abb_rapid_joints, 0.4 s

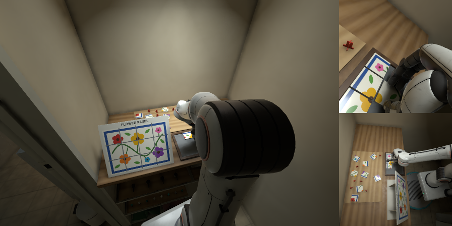R joints 19 0 128 -64 64 90, 432 -261 901, 0 0 -100, -13 -99 0, 34, tips 21 39 176, 33 93 177, 9 96 178, -15 60 81, -32 59 73. Torso joints 438. Base. Camera 20 122 1517, 72 -30 -62, -39 -92 0
MoveAbsJ [18.7,0.1,127.6,-64.1,64.0,90.5], vmax, fine, tool0;
g_MoveTo 33.7;
Set_thumb [21.2,39.2,176.3];
Set_index [32.9,92.8,177.4];
Set_middle [8.6,95.7,178.2];
Set_ring [-14.6,60.3,81.0];
Set_little [-31.5,59.1,73.1];
Set_torso [438.1];
Set_base [0.0,0.0,0.0];

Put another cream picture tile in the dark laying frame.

g_MoveTo 46.2;
Set_thumb [21.1,33.1,176.4];
Set_index [33.9,99.8,178.4];
Set_middle [8.6,99.7,178.2];
Set_ring [-14.4,58.2,92.4];
Set_little [-30.5,56.1,83.1];
